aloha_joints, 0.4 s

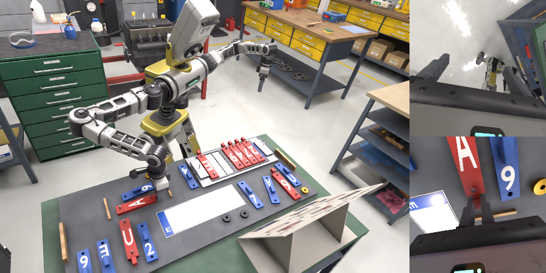R joints 78 105 -91 122 -94 79 138, 269 -448 35, 0 -1 -100, -87 50 0, 13. L joints 145 89 -124 118 101 -107 44, 319 398 184, 0 0 -100, 24 -97 0, 110. Torso joints 388. Base. Camera 716 -914 860, -38 68 -63, 84 54 7
[2.525, 1.549, -2.172, 2.052, 1.759, -1.873, 0.773, 1.00, 1.369, 1.827, -1.582, 2.136, -1.645, 1.374, 2.410, 0.12, 0.388, 0.000, 0.000, 0.000]

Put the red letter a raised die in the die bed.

[2.526, 1.550, -2.172, 2.052, 1.759, -1.873, 0.772, 1.00, 1.390, 1.836, -1.525, 2.157, -1.611, 1.440, 2.414, 0.00, 0.388, 0.000, 0.000, 0.000]
